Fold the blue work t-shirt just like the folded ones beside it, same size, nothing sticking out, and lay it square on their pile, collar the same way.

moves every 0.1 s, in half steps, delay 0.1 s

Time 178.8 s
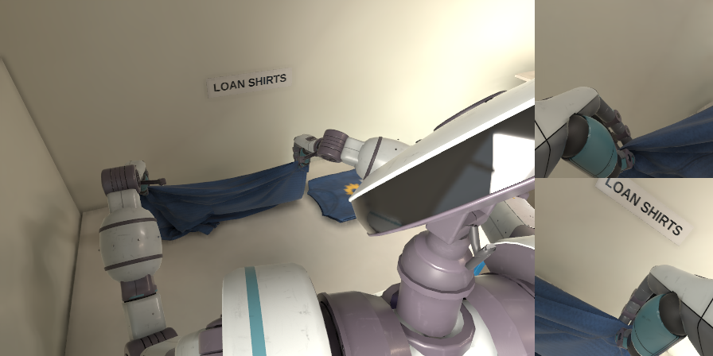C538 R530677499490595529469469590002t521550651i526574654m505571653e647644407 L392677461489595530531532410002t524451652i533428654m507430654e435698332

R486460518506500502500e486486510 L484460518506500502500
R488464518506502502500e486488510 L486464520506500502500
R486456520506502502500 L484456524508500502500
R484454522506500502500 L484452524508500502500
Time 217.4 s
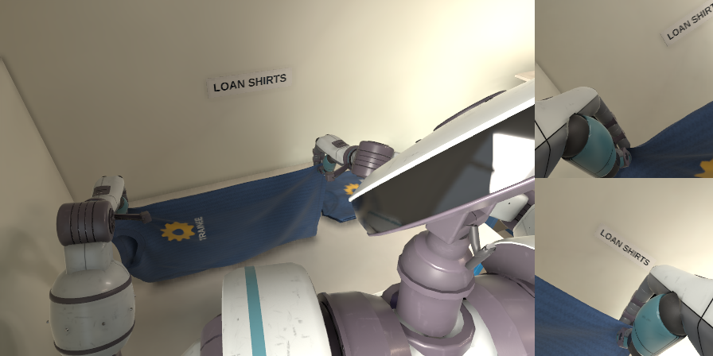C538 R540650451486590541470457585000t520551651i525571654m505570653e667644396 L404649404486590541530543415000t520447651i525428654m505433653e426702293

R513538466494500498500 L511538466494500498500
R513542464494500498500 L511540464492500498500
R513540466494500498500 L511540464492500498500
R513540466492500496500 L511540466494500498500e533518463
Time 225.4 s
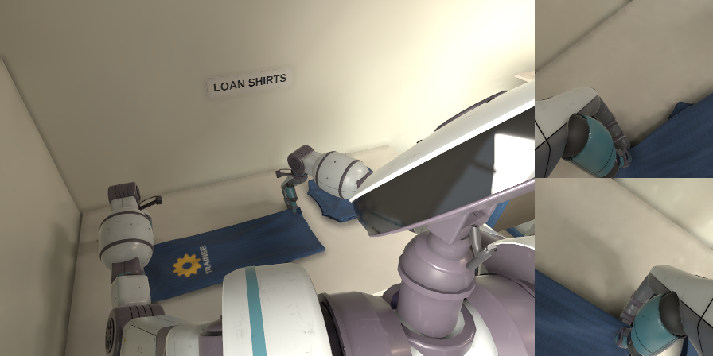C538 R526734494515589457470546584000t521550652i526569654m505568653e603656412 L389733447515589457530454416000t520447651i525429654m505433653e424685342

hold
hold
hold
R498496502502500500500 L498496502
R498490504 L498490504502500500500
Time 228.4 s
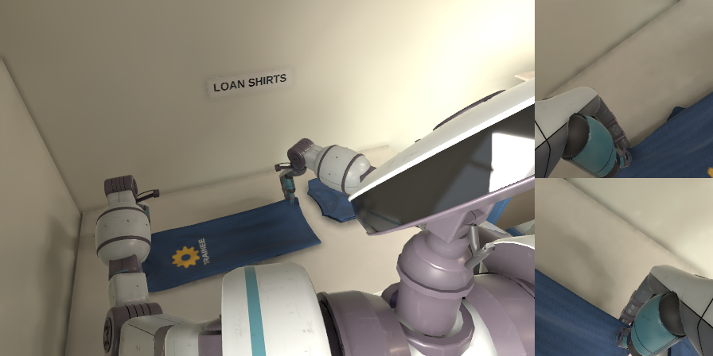C538 R523726500512594468469534589000t521550652i526569654m505568653e606653414 L387725453511594467531465411000t520447651i525429654m505433653e423685342

R506502480 L506502480 B511503499
R508502476 L508500476 B513503500
R510500474 L510500472 B514503500
R510500472 L510500472 B515503499
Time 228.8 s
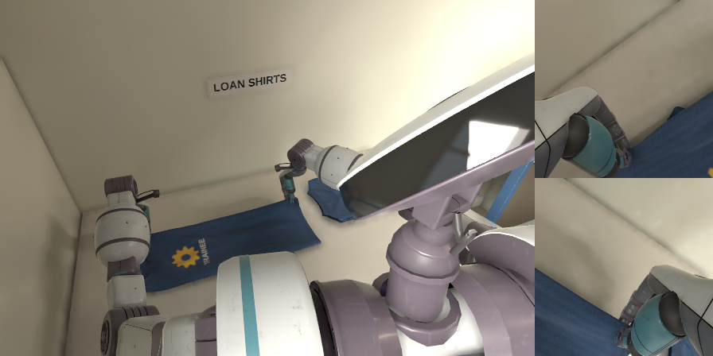C538 R523726500512594468469534589000t521550652i526569654m505568653e610655417 L387725453511594467531466411000t520447651i525429654m505433653e421687341

R510500472 L510502470 B515504499
R512502472 L510500470 B515504500
R508500472e528502496 L510500472 B514503500
R508498474e526500496 L510500474 B513503499
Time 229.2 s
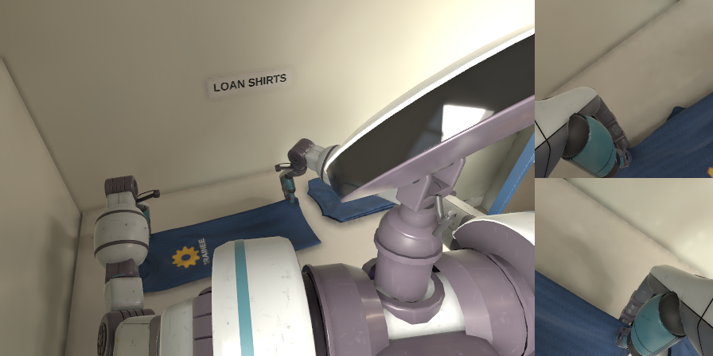C538 R523726500511594468469534589000t521550652i526569654m505568653e614657421 L387725453511594468531466411000t520447651i525429654m505433653e418690341

R510498478e520502494 L510500476 B512503499
R510500480e516504494 L508498480 B510503499
R506500484 L506500484 B508502500
R504500488 L504502486 B506501500
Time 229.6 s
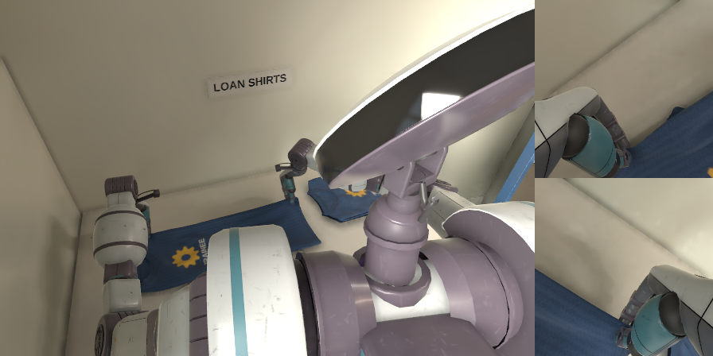C538 R523726501511594468470534589000t521550652i526569654m505568653e617658425 L387725454511594468530466411000t520447651i525429654m505433653e416692341

R502498492 B504501500
L502498496
hold
hold
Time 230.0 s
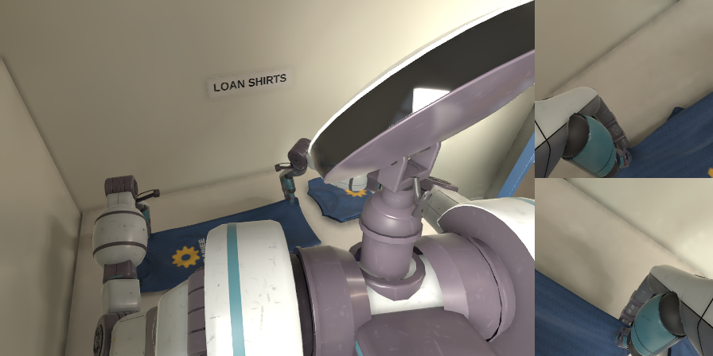C538 R523726501511594468470534589000t521550652i526569654m505568653e618658426 L387725454511594467530465411000t520447651i525429654m505433653e415693341

hold
hold
hold
hold
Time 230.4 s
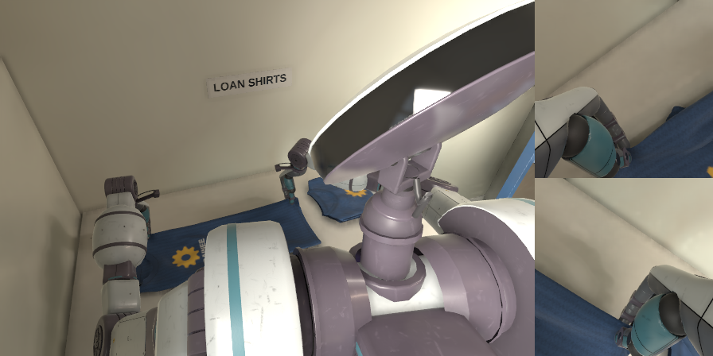C538 R523726500511594468470534589000t522550652i526569654m505568653e618658426 L387725453511594467530465411000t520447651i525429654m505433653e415693341

R502492496502500500500 L502492496502500500500
R504486490 L504486490
R504482486504500502500 L504482486504500502500
R504482486504500502500 L504480486504500502500
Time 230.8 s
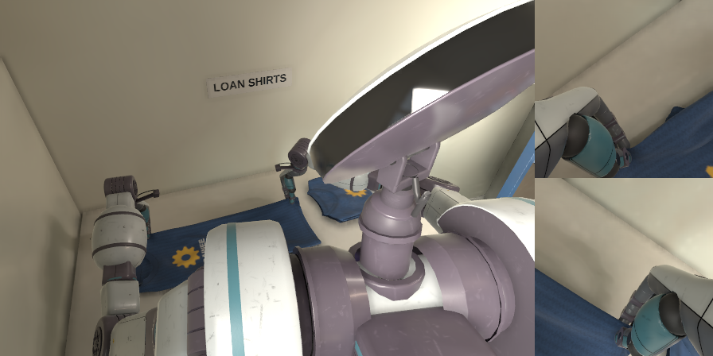C538 R523725500511594469469533589000t522550652i526569654m505568653e619658426 L387724453511594468530466411000t520447651i525429654m505433653e415693340

R504480486504500502500 L506480484504500502500
R506478486504500502500 L504478486504500502500
R508478484 L504478484504500502500
R506478482504500502500 L506478482504500502500
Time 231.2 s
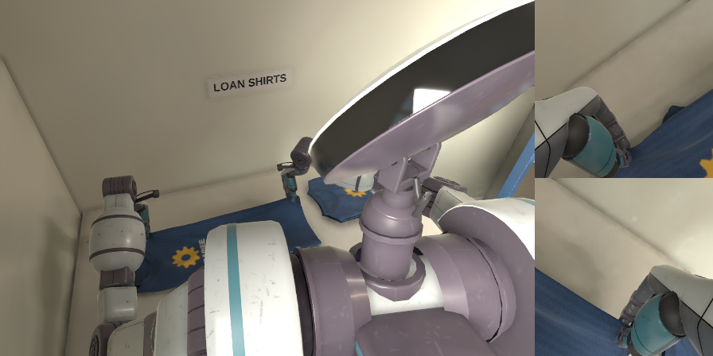C538 R524721497510596472469530590000t522550652i526569654m505568653e624658425 L388719450510595472531470410000t520447651i525429654m505433653e415694336

R506476482504500502500 L508476482504500500500
R508476480504498502500 L506474482504498500500
R506472480504498502500 L506474480506498502500
R508472478506500502500 L508474478506500502500
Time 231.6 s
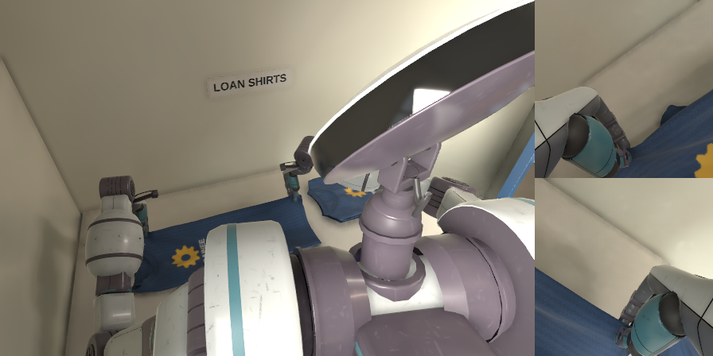C538 R526715493509597475468526591000t522550652i526569654m505568653e629657423 L389714446509596475532474409000t520447651i525428654m505433653e414695331

R508472478506500502500 L508472476504500502500
R508470476506500502500e528488496 L510470476504500502500
R510470476504500502500 L510472476506500502500
R510470476504500502500 L510472476506500502500
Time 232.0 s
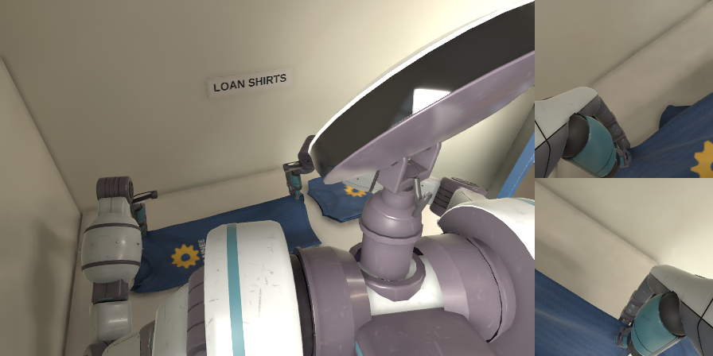C538 R527709488507598480468521592000t522550652i526570654m505568653e635656422 L391708441507598480532479408000t520447651i525428654m505433653e414696326

R510472474506500502500 L510470474506500502500
R510470472506500502500 L508468472506500502500
R510470470506500504500 L510468472506500502500
R512468472506500502500 L510470470506500502500
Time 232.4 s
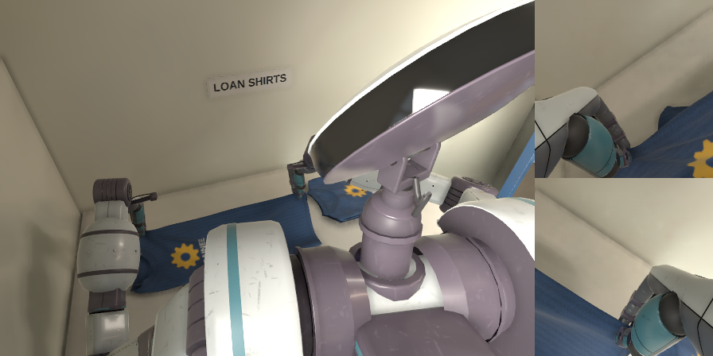C538 R529704483506599484467517593000t522550652i526570654m505568653e641654420 L393703436505599484533483407000t520447651i525428654m505433653e414697320

R512468472506500502500 L512470470506500502500
R512468470506500502500 L510468470508500502500
R512470468508500502500 L510468470508500502500
R512468468508500502500 L512468468506500502500
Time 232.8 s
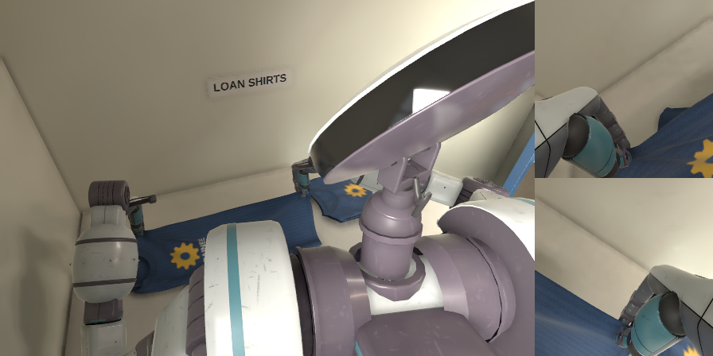C538 R531696476503599490467510594000t522550652i526570654m505568653e647653418 L395695429503600491533490406000t520447651i525428654m505433653e414698313

R512468468508500504500e526488490 L512466468506500502500
R512468468508500504500e526486490 L511468466508500502500
R512468468508500502500 L511468466508500504500
R512468468506500502500 L512468468508500504500
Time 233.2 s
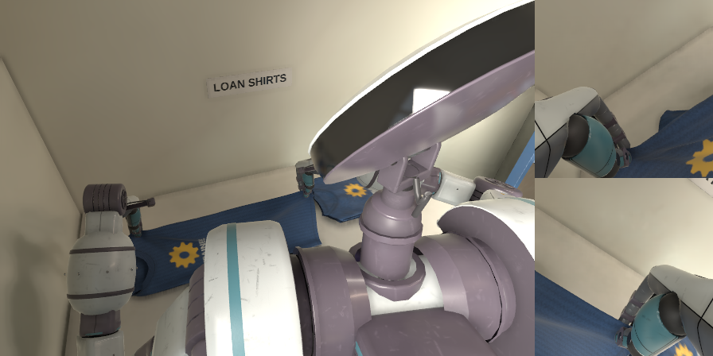C538 R534689470501600497467503594000t522550652i526570654m505568653e653651415 L397688423501600497533497406000t520447651i525428654m505433653e416699307

R510466472506500502500 L510466472508500502500
R508464476508500502500 L508464478506500502500e506504492
R508458480506500502500 L506458482504500502500e498498502
R508454484504500502500 L506454484504500502500e488494508
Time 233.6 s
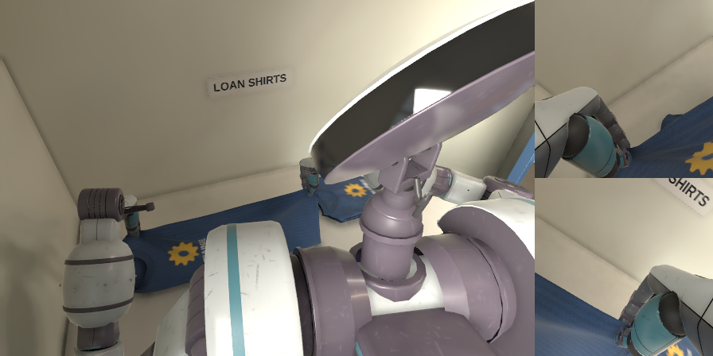C538 R536681464499600503467496594000t522550652i526570654m505568653e657650413 L399681416499600504533504406000t520447651i525428654m505433653e417700303

R504464492 L502464492e486492508
R498482502 L500482502
R490494520496500498500 L492494522496500498500
R487508536494500496500 L487508536492500498500
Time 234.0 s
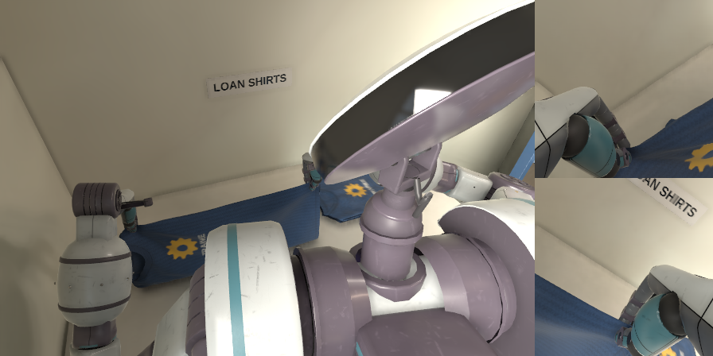C538 R537674462498600506467494594000t522550652i526570654m505568653e658647414 L400673415498600506533506406000t520447651i525428654m505433653e415699305

R485510546494500498500 L483510544494500498500
R483510546494500498500 L483512546494500498500
R487514540494500498500 L487514540494502498500
R489514534496500498500e482496512 L488514532496500498500
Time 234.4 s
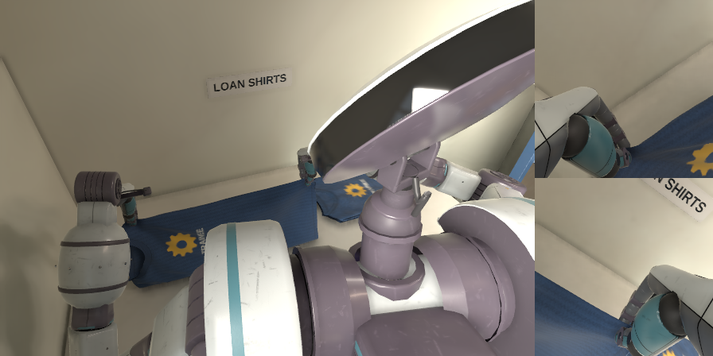C538 R533676470500600500467500594000t522550652i526570654m505568653e652647417 L397675423499600500533500406000t520447651i525428654m505433653e411695312

R490518530496500498500 L490518528498500498500
R490520528496500500500 L490520526498500498500
R490524524496500500500 L490524524496500498500
R492524522 L492524524496500500500
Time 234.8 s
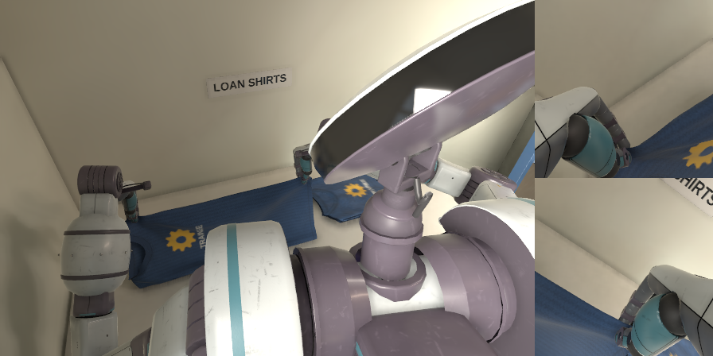C538 R531680477501600496467504594000t522550652i526570654m505568653e648647420 L395679430501600497533497406000t520447651i525428654m505433653e410693317

R494524520498500498500 L492522520498500500500
R496524518496500498500 L494524516498500498500
R494522514 L496524514498500498500
R496522512498500500500 L496522512496500500500
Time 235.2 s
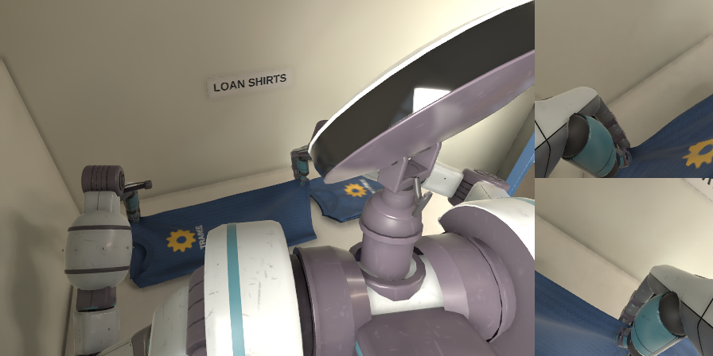C538 R530685481503600493467507594000t522550652i526570654m505568653e645649421 L393684434502600494533493406000t520447651i525428654m505433653e410693320

R498522508496500500500 L496520508
R498522508 L496520508498500500500
R498520506498500498500 L498520506498500498500
R498518506498500498500 L498518504498500498500
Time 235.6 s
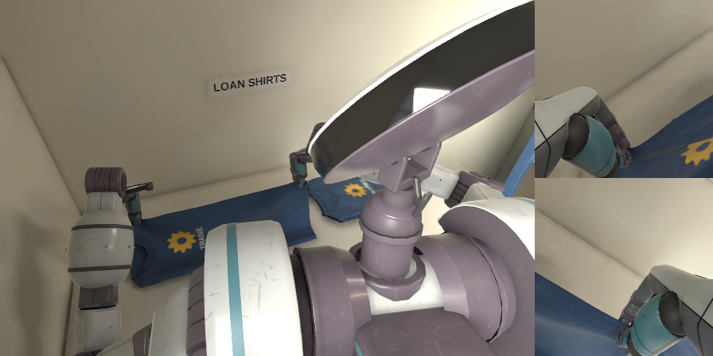C538 R529690483503600491467509594000t522550652i526570654m505568653e643651421 L392689436503600491533491406000t520447651i525428654m505433653e410693321

R498510504 L498510502
L500504502
hold
hold
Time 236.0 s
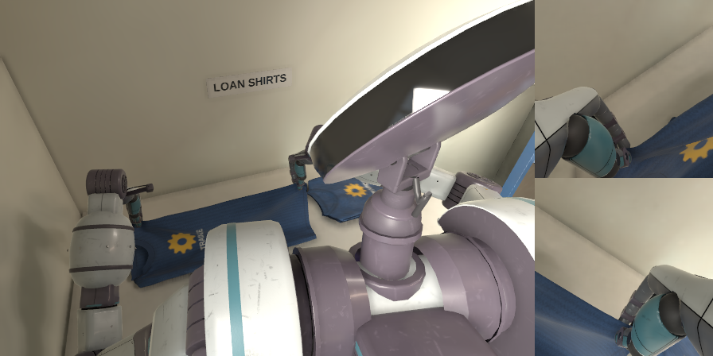C538 R529693484504599490467511594000t522550652i526570654m505568653e642651421 L392692437504599490533490406000t520447651i525428654m505433653e410694321

hold
hold
hold
L500498498
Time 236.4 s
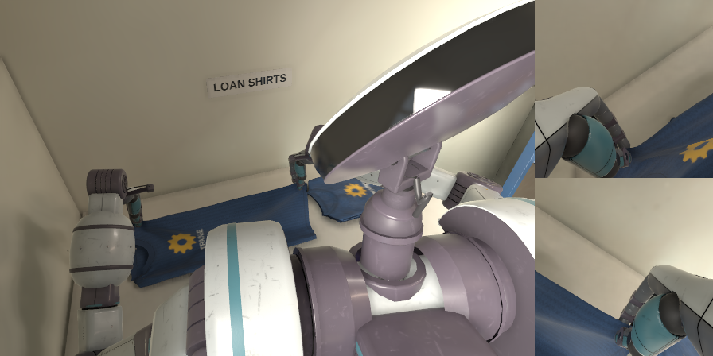C538 R529693484504599490467511594000t522550652i526570654m505568653e642651421 L392692437504599490533490406000t520447651i525428654m505433653e410694321

hold
hold
hold
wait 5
R502494494 L502494494
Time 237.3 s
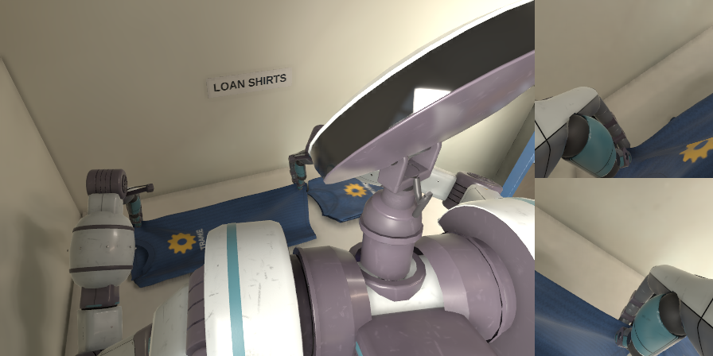C538 R529693484504599490467511594000t522550652i526570654m505568653e642651421 L392691437504599490533490406000t520447651i525429654m505433653e410694321

R504490488502500500500e512492500 L504490488
R506486484 L506486482502500502500
R508486482502500502500 L508486480
R508484480502500502500 L508484480502500502500
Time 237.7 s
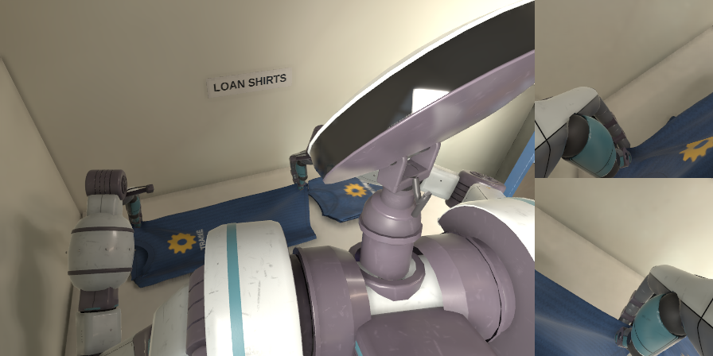C538 R529691482503600491467509594000t522550652i526570654m505568653e643650421 L393689434503600491533491406000t520447651i525428654m505433653e410694319

R510486478502502500500 L508486480502500500500
R508486476502500500500 L508486478502500500500
R510486474502500500500 L508486476502500500500
R512484470502500502500 L510482470502500500500
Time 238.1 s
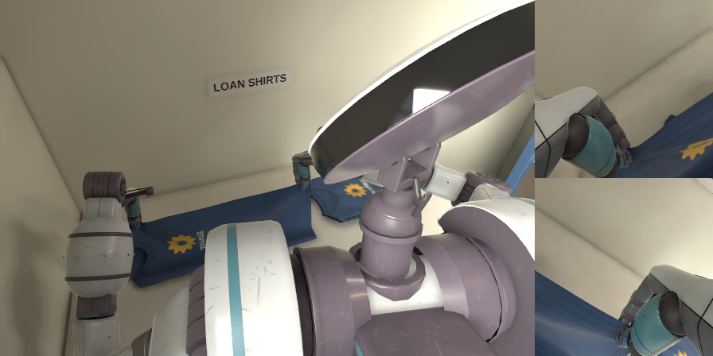C538 R531687477502600493467507594000t522550652i526570654m505568653e647650419 L395686429502600493533493406000t520447651i525428654m505433653e410695316

R511482466502500502500 L511480466502500502500e510508480
R511482466502500500500 L513482466502500502500e510508480
R512484470502500500500 L512486470502500500500
R508494482 L506494480
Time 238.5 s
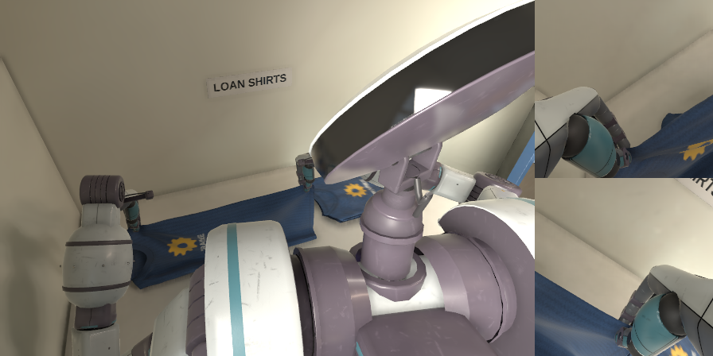C538 R534683470501600496467505594000t522550652i526570654m505568653e651649417 L397682423501600496533496406000t520447651i525428654m505433653e412696311

L500498494
R496510508496500498500 L498510508496500498500
R494520516494500498500 L494522516494500498500
R492530524494500498500 L490530524492500498500
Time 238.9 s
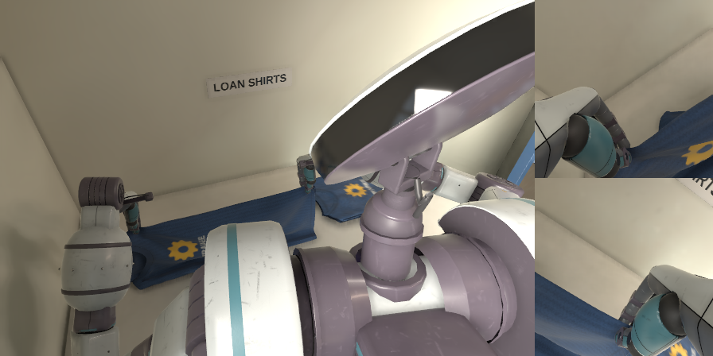C538 R534684469502600494467506594000t522550652i526570654m505568653e652649416 L398683422502600494533494406000t520447651i525428654m505433653e412696310

R490536528494500498500 L490536528494500498500
R488542530494500498500e478506510 L490540530494500498500
R488544532494500498500 L488542532494500498500
R489540534494500498500 L487540534494500498500
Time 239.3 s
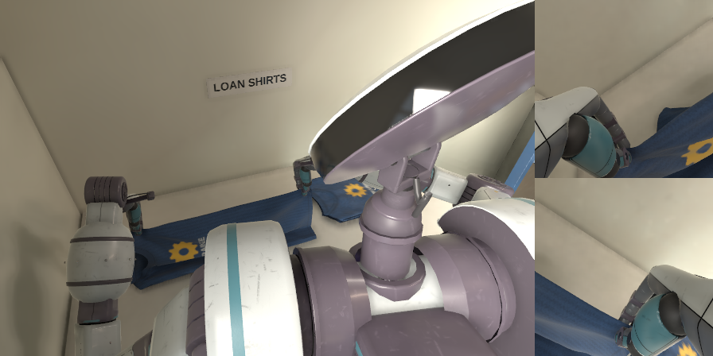C538 R532693475504599489467511594000t522550652i526570654m505568653e648651418 L396691428504599489533488406000t520447651i525428654m505433653e412696313

R490538532494500498500 L488540532494500498500
R488534530496500498500 L490536530496500498500
R490532528496500498500 L490534528496500498500
R488532528494500498500 L490532530496500498500
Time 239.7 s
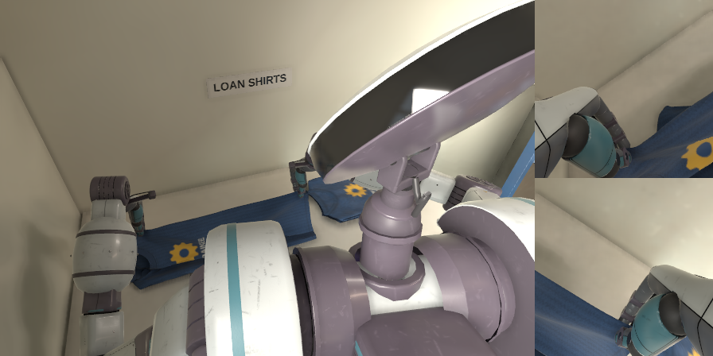C538 R529701482505599485467516593000t522550652i526570654m505568653e642653420 L393700434506599484532483407000t520447651i525429654m505433653e411695319

R490532530494500498500 L488530530494500500500
R490532532496500498500 L488532530494500500500
R488532532496500498500 L488530532496500498500
R488532530496500498500 L490532532496500498500
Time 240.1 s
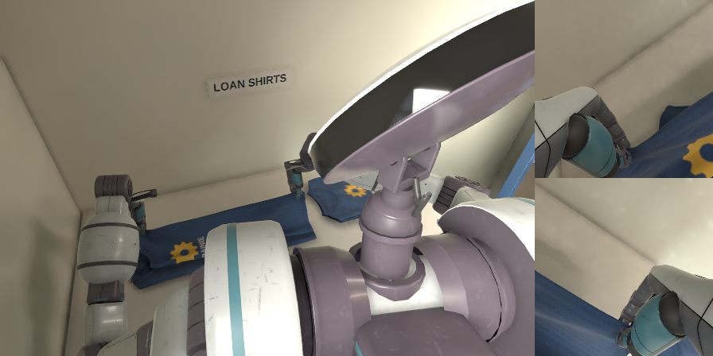C538 R527708488507598480468521592000t522550652i526570654m505568653e636655422 L391707441507598479532478408000t520447651i525429654m505433653e411694324

R488528530496500498500e470500510 L488530530496500498500
R490528532494502498500e470498510 L488530530494500498500
R488528532494500498500e468500510 L488528530494500498500
R488530530496500498500 L488528530496500500500
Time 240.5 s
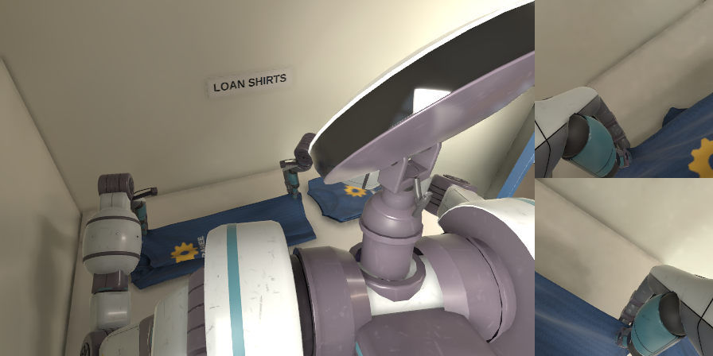C538 R525714495509596475468526591000t522550652i526570654m505568653e629656424 L389713447509596475532473409000t520447651i525429654m505433653e412693331

R488528530496500498500 L488528530496500500500
R490524530496500498500 L490526530496500498500
R490524530496500498500 L490526530496500498500
R490524530496500498500 L490526528496500498500
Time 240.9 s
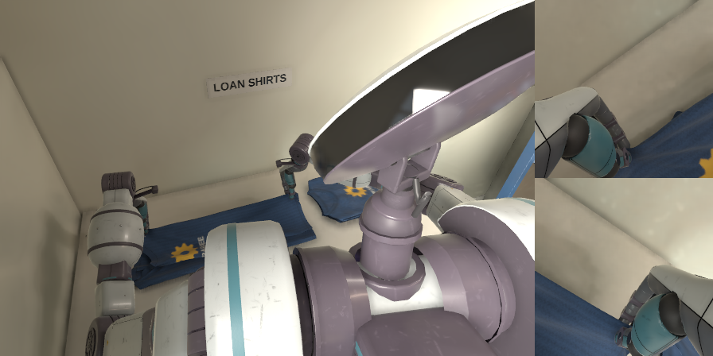C538 R523720501510595471469531590000t522550652i526570654m505568653e621656426 L386719454510595471531469410000t520447651i525429654m505433653e413692339

R488524528496500498500 L490522528496500500500
R490522528 L490522528496500500500
R490522526498500498500 L490520528496500500500
R490520526496500498500 L490520526496500498500
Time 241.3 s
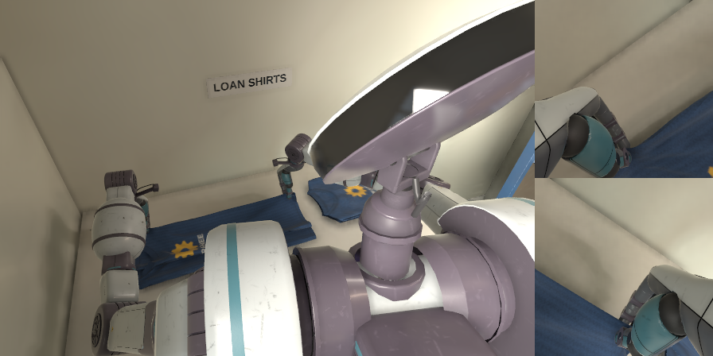C538 R521725507512594468469534589000t522550652i526570654m505567653e613656428 L384724460511594467531465411000t520447651i525429654m505433653e414690346

R490518526496500500500 L490520524
R492518524498502500500 L490518524498500500500
R492518522498500498500 L492516524496500500500
R492514522498500498500 L492514524
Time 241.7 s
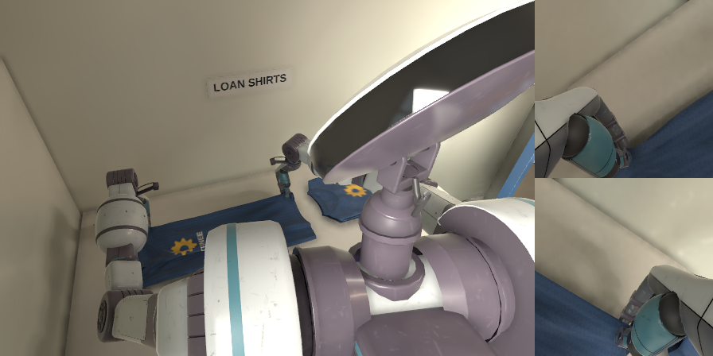C538 R519729512512593465470537588000t522550652i526569654m505567653e604656429 L382728465512593464530462412000t520447651i525429654m505433653e415687353

R492514522498500498500 L492514522498500500500
R492514520 L492516518496500500500
R492512520498500500500 L492512518
R494510518 L492510518498500500500
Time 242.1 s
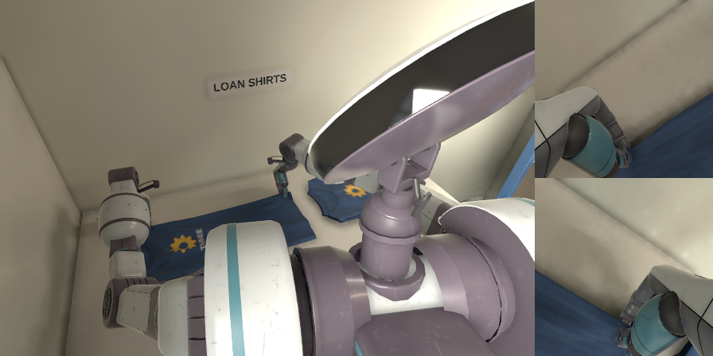C538 R517732517513592463470540587000t522550652i526569654m505567653e596655430 L381731470513592462530460414000t520447651i525429654m505433653e416684360

R494510514498500498500 L494508516
R498506508
L500502502
R502500500502500500500
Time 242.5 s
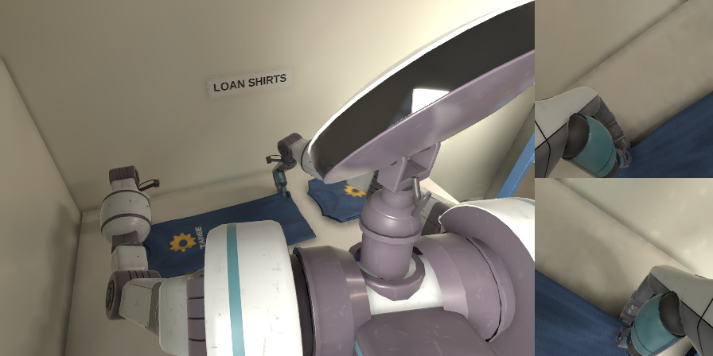C538 R516734519514591461470541586000t522550652i526569654m505567653e589654431 L380733472513591461530459414000t520447651i525429654m505433653e417682364

hold
R500500500 L500500500
hold
hold
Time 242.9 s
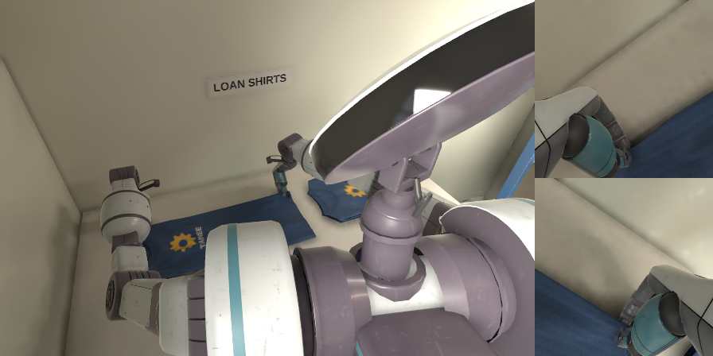C538 R516734519514591462470541586000t522550652i526569654m505567653e590654431 L380733472513591461530459414000t520447651i525429654m505433653e417682364

hold
Rt504531486i502478491m502491496 L500500500500498500500t505472487i504522491m501509496
R502500502t502516493i503488495m501497498 Lt503487494i503513495m501503498
R500500504t500499500i503499500m501504501 L500500502t501504500i503502499m501496500
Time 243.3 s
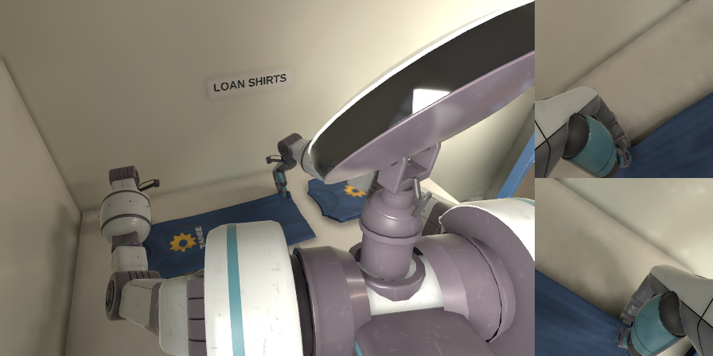C538 R516734519514591462470541586000t521550652i525570654m506567653e589654431 L380733472513591461531459414000t521447651i528429654m505433654e417682364

R498498504502500502500t500495501i504501500 L498498504502500498500t500508502i501501500m500496501
R498496504t499491501i502505500m500507501 L498496504502500500500t500512502i501497501m500493501
R500496504504500502500t499493502i502504501m500504501 L498496504504500502500t500511502
R498494504504500502500t500494501i501506501m500505501 L500494506i500494500m500494500
